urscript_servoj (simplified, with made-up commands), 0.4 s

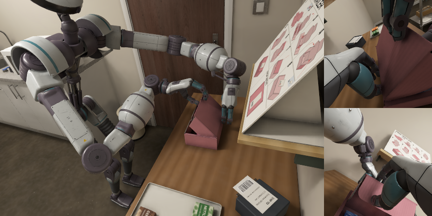R joints 65 22 -71 120 -28 -84 72, 687 92 1006, 70 3 -72, 72 3 70, 40, tips 21 28 153, 29 88 154, 5 88 154. L joints 88 34 -73 71 105 -64 -52, 808 95 903, -8 -6 -99, -19 98 -5, 24, tips 21 -36 153, 30 -80 154, 6 -80 154. Torso joints 492. Base. Camera 937 -716 1576, -42 70 -58, 90 40 -16
right: servoj([1.1305, 0.3902, -1.2458, 2.0859, -0.4961, -1.4727, 1.2565])
right: rq_move(170)
right: set_thumb([0.021, 0.028, 0.153])
right: set_index([0.029, 0.088, 0.154])
right: set_middle([0.005, 0.088, 0.154])
left: servoj([1.5425, 0.5900, -1.2679, 1.2392, 1.8242, -1.1163, -0.9012])
left: rq_move(204)
left: set_thumb([0.021, -0.036, 0.153])
left: set_index([0.030, -0.080, 0.154])
left: set_middle([0.006, -0.080, 0.154])
set_torso([0.492])
set_base([0.000, 0.000, 0.0000])

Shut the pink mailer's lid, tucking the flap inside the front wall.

right: servoj([1.1835, 0.3460, -1.1270, 2.0482, -0.1294, -1.5702, 1.1307])
left: servoj([1.5396, 0.5909, -1.2684, 1.2417, 1.8238, -1.1136, -0.9017])
left: rq_move(206)
left: set_thumb([0.022, -0.036, 0.153])
